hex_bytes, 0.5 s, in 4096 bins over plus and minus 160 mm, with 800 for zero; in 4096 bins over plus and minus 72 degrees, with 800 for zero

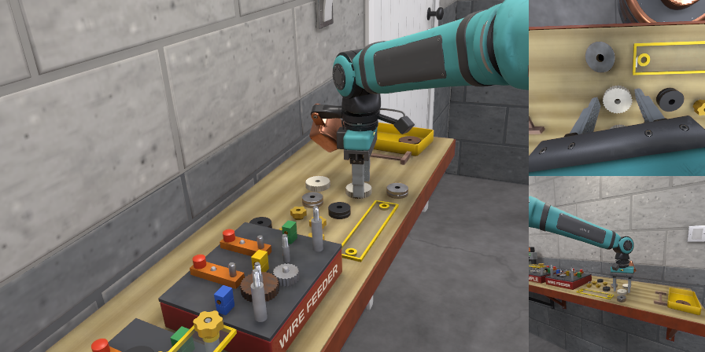R 155 447 891, 0 100 0, -33 0 -94, 62. Camera 1350, -4 42 91, 100 9 0

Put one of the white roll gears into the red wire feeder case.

80480082B800800800CCC
